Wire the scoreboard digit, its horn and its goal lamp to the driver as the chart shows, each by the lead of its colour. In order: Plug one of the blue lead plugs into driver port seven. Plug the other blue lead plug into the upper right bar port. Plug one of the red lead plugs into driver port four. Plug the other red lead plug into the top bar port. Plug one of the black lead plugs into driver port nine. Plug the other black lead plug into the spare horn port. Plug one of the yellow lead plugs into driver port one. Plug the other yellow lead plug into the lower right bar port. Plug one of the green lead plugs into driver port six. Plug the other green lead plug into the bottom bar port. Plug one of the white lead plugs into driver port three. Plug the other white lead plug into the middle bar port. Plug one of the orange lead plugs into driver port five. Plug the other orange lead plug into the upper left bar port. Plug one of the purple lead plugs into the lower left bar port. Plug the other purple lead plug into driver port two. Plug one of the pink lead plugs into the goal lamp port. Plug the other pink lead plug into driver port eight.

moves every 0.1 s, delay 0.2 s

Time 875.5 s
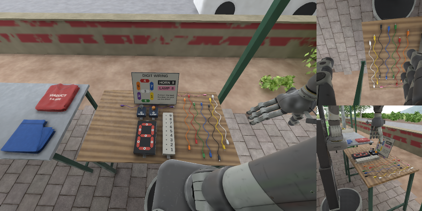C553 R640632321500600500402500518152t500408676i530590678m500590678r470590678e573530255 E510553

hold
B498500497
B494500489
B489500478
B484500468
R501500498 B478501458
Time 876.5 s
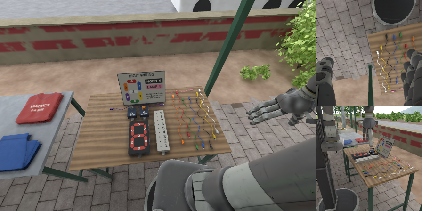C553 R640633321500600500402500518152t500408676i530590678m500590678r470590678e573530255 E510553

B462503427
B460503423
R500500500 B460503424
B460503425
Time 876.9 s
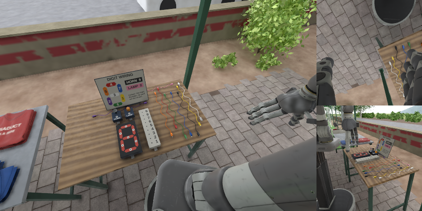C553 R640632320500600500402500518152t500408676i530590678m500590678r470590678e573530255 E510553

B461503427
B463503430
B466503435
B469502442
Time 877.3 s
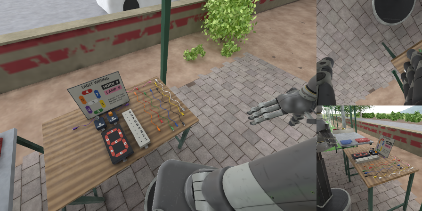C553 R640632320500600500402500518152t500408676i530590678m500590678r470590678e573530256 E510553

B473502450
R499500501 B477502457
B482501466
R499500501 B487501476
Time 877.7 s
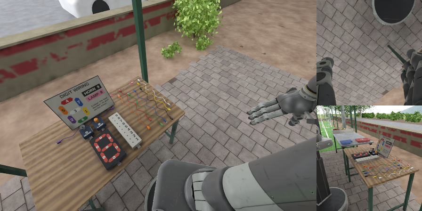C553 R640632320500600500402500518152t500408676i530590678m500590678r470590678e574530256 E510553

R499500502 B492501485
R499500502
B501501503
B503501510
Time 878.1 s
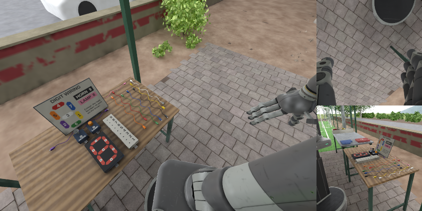C553 R640632321500600500402500518152t500408676i530590678m500590678r470590678e573530256 E510553

B505501518
B507501525
R499500501 B508501531
B509501537
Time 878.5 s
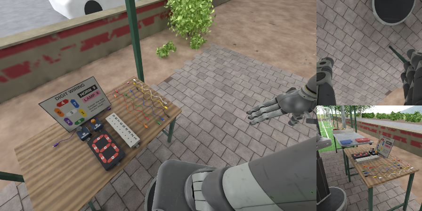C553 R640632321500600500402500518152t500408676i530590678m500590678r470590678e573530256 E510553

B510501544
B512501550
R500500501 B513501556
B514501560
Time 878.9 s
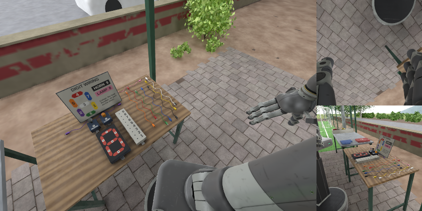C553 R640632321500600500402500518152t500408676i530590678m500590678r470590678e573530256 E510553

B515502565
R499500500 B516502569
B516502571
B517502574
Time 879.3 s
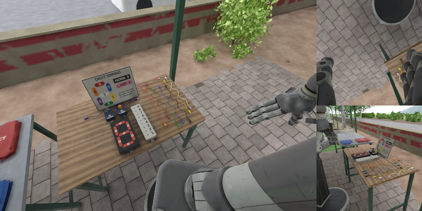C553 R639632321500600500402500518152t500408676i530590678m500590678r470590678e573530256 E510553

B518502577
B518502578
B518502579
B518502579
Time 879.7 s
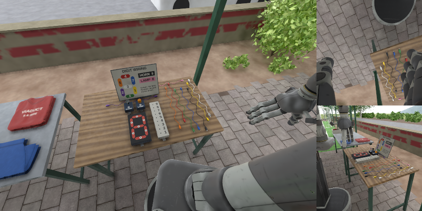C553 R639632321500600500402500518152t500408676i530590678m500590678r470590678e573530255 E510553

B518502578
B517502577
B517502575
B516502573
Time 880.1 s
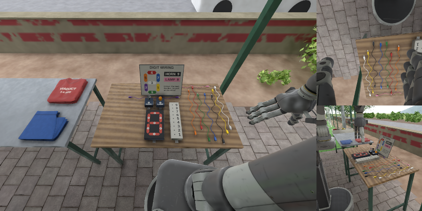C553 R639632321500600500402500518152t500408676i530590678m500590678r470590678e573530255 E510553

B516502569
B515502566
B514502562
B513502557
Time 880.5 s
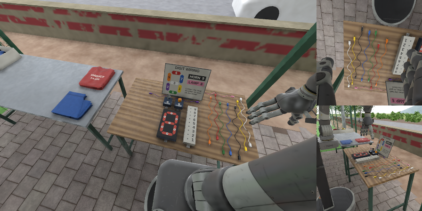C553 R639632321500600500402500518152t500408676i530590678m500590678r470590678e573530255 E510553

B511502552
B510502546
B509502541
R500500499 B508502535
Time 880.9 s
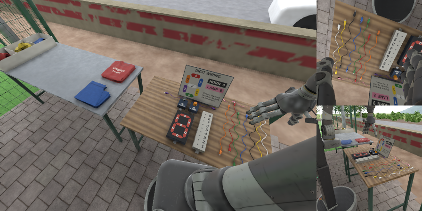C553 R639632321500600500402500518152t500408676i530590678m500590678r470590678e573530255 E510553

B506502528
B504502522
R501499499 B503502516
B502502510
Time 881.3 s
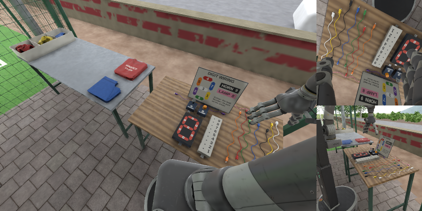C553 R639632321500600500402500518152t500408676i530590678m500590678r470590678e573530255 E510553

R501500500
hold
R500500499
hold
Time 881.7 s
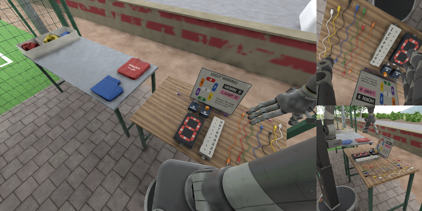C553 R640632321500600500402500518152t500408676i530590678m500590678r470590678e573530255 E510553

hold
hold
hold
B500500500
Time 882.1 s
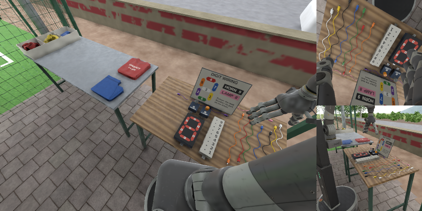C553 R640632321500600500402500518152t500408676i530590678m500590678r470590678e573530255 E510553

R500503500
R500508500e500508500
R500513500e499515500
R500517500e499519500
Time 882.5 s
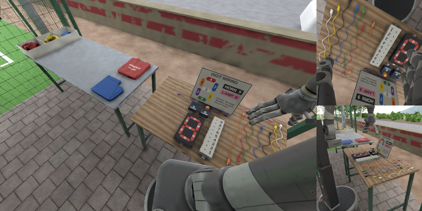C553 R640633321500600500402500518152t500408676i530590678m500590678r470590678e574530256 E510553

R500521500e500520500
R500526500e502521500
R500525500e502521500
R500521500e500520500
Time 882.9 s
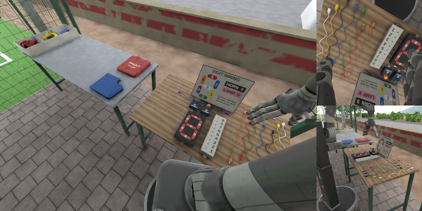C553 R640634321500600500402500518152t500408676i530590678m500590678r470590678e574530256 E510553

R499519500e500520500
R499518500e499520500
R500519500e499520500
R501520500e500520500
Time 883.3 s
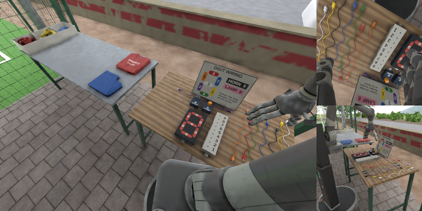C553 R640634321500600500402500518152t500408676i530590678m500590678r470590678e574530255 E510553

R500521500e501520500
R500519500e500520500
R500519500e499520500
R500519500e499520500
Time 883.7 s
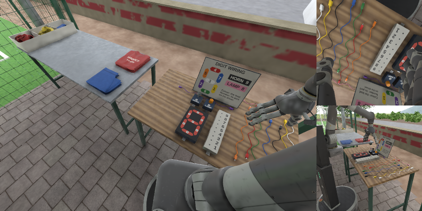C553 R640634321500600500402500518152t500408676i530590678m500590678r470590678e574530255 E510553

R500520500e500520500
R500520500e500520500
R500519500e500520500
R500519500e500520500
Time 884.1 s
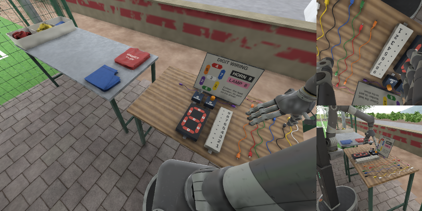C553 R640634321500600500402500518152t500408676i530590678m500590678r470590678e574530255 E510553

R500519500e500520500
R500518500e499520500
R500515500e497520500
R499510500e498514500
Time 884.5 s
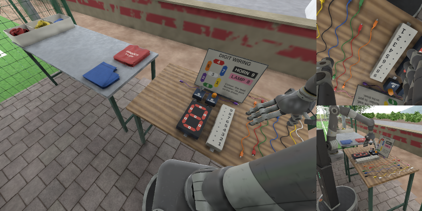C553 R640634321500600500402500518152t500408676i530590678m500590678r470590678e574530255 E510553

Re499506500
R500501500
hold
hold
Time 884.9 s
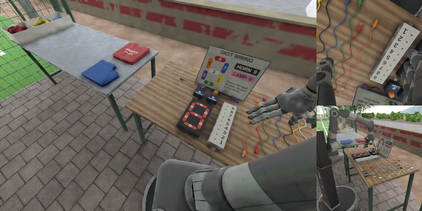C553 R640632321500600500402500518152t500408676i530590678m500590678r470590678e573530255 E510553

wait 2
E487500
E461500
E427500
E396500
E377500
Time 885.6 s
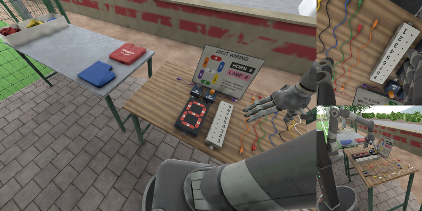C553 R630632333500600500400500509152t500408676i530590678m500590678r470590678e570530262 E505553

E372500
E383500
E407500
E443500
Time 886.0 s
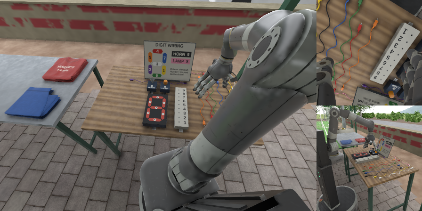C553 R560632383500600500409500458152t500408676i530590678m500590678r470590678e544530292 E475553

hold
hold
hold
hold
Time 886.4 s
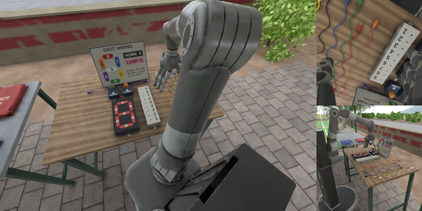C553 R518632393500600500423500436152t500408676i530590678m500590678r470590678e526530300 E460553

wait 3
Ri500505498r500505498
Ri500516492r500516492
Ri500522488r500522488
Ri500523486r500523486
